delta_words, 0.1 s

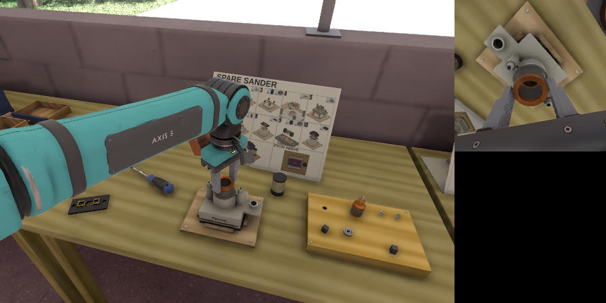R -1 464 487, 0 100 0, -70 0 -71, 48. Camera 1434, 1 60 80, 100 -1 0

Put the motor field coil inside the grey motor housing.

R down 24 tipaway 0 close 10
